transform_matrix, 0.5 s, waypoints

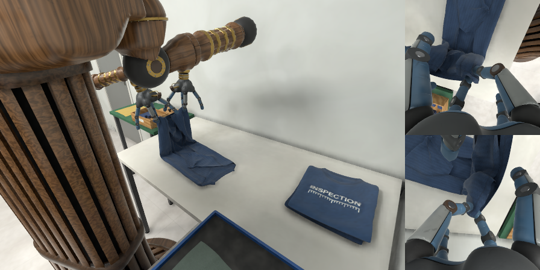R 649 -71 270, -6 10 -99, 85 52 0, 0, tips 0 -11 177, 116 0 177, 1 6 179, -115 0 177. L 476 21 266, 15 -20 -97, -86 -51 -2, 1, tips 0 15 177, 116 0 177, 0 -6 179, -116 0 177. Base. Camera -422 -579 694, 83 31 -47, 31 -95 -8
right matrix: -0.520 0.852 -0.059 0.649 0.846 0.524 0.101 -0.071 0.117 0.003 -0.993 0.270; gripper: 0.000; thumb: 0.000 -0.011 0.177; index: 0.116 0.000 0.177; middle: 0.001 0.006 0.179; ring: -0.115 0.000 0.177
left matrix: 0.487 -0.861 0.146 0.476 -0.838 -0.508 -0.202 0.021 0.248 -0.024 -0.969 0.266; gripper: 0.001; thumb: 0.000 0.015 0.177; index: 0.116 0.000 0.177; middle: 0.000 -0.006 0.179; ring: -0.116 0.000 0.177
base: 0.000 0.000 0.000

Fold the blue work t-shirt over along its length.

right matrix: -0.521 0.851 -0.064 0.616 0.846 0.525 0.099 -0.139 0.118 -0.003 -0.993 0.283; thumb: 0.000 0.010 0.164; index: 0.115 0.000 0.177; middle: 0.000 -0.028 0.153
left matrix: 0.489 -0.862 0.135 0.443 -0.837 -0.507 -0.206 -0.046 0.246 -0.013 -0.969 0.278; gripper: 0.000; thumb: 0.000 -0.006 0.164; middle: 0.000 0.028 0.152; ring: -0.116 0.000 0.176
